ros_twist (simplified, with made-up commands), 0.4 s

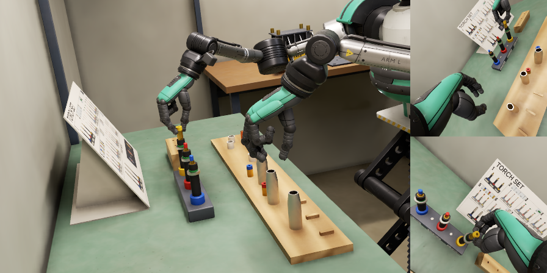R 649 -92 142, -3 4 -100, 99 14 -3, 2, tips 13 36 124, 24 59 125, 6 48 124, -10 43 56, -22 42 51. L 521 286 180, 0 0 -100, -87 50 0, 23, tips 15 -27 124, 24 -66 126, 7 -65 126, -10 -40 66, -21 -39 59. Base. Camera 774 1107 519, -15 -93 -32, -97 20 -12

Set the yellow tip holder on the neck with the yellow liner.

right_twist: {linear: {x: -0.004, y: 0.004, z: -0.001}, angular: {x: -0.09, y: 0.02, z: -1.84}}
right_gripper: {position: 0.000}
right_thumb: {thumb_x: 0.005, thumb_y: 0.003, thumb_z: -0.005}
right_index: {index_x: 0.001, index_y: -0.003, index_z: -0.002}
right_middle: {middle_x: 0.000, middle_y: 0.000, middle_z: 0.000}
right_ring: {ring_x: 0.000, ring_y: 0.000, ring_z: 0.000}
right_little: {little_x: 0.000, little_y: 0.000, little_z: 0.000}
left_twist: {linear: {x: 0.000, y: 0.000, z: 0.000}, angular: {x: 0.00, y: 0.00, z: 0.00}}
left_gripper: {position: 0.023}
left_thumb: {thumb_x: 0.000, thumb_y: 0.000, thumb_z: 0.000}
left_index: {index_x: 0.000, index_y: 0.000, index_z: 0.000}
left_middle: {middle_x: 0.000, middle_y: 0.000, middle_z: 0.000}
left_ring: {ring_x: 0.000, ring_y: 0.000, ring_z: 0.000}
left_little: {little_x: 0.000, little_y: 0.000, little_z: 0.000}
cmd_vel: {linear: {x: 0.000, y: 0.000}, angular: {z: 0.000}}
